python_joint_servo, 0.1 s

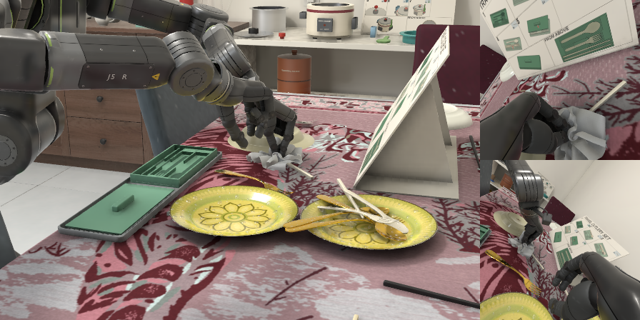R joints 71 80 -75 114 113 -31 -38, 459 -255 888, 21 27 -94, 57 75 34, 18, tips 15 30 125, 23 63 125, 6 64 125, -10 40 66, -21 39 59. L joints 78 17 -93 95 36 -90 102, 520 23 769, 1 0 -100, -95 -33 0, 0, tips 15 -41 125, 25 -51 126, 3 -46 125, -10 -43 56, -22 -42 51. Torso joints 227. Base. Camera 479 -1302 1197, -3 95 -32, 100 3 -1
right.servo_j([1.241, 1.402, -1.308, 1.995, 1.969, -0.545, -0.655])
right.gripper.move(0.018)
right.move_thumb(0.015, 0.030, 0.125)
right.move_index(0.023, 0.063, 0.125)
right.move_middle(0.006, 0.064, 0.125)
right.move_ring(-0.010, 0.040, 0.066)
right.move_little(-0.021, 0.039, 0.059)
left.servo_j([1.369, 0.291, -1.632, 1.664, 0.622, -1.568, 1.775])
left.gripper.move(0.000)
left.move_thumb(0.015, -0.041, 0.125)
left.move_index(0.025, -0.051, 0.126)
left.move_middle(0.003, -0.046, 0.125)
left.move_ring(-0.010, -0.043, 0.056)
left.move_little(-0.022, -0.042, 0.051)
torso.move(0.227)
base.move(0.000, 0.000, 0.000)

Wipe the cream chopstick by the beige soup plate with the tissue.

right.servo_j([1.242, 1.402, -1.308, 1.995, 1.968, -0.545, -0.654])
right.move_index(0.024, 0.063, 0.125)
right.move_ring(-0.010, 0.041, 0.066)
left.servo_j([1.362, 0.335, -1.634, 1.712, 0.616, -1.573, 1.778])
left.move_thumb(0.017, -0.060, 0.117)
left.move_index(0.021, -0.041, 0.122)
left.move_middle(0.005, -0.039, 0.121)
left.move_ring(-0.010, -0.042, 0.056)
left.move_little(-0.021, -0.042, 0.050)
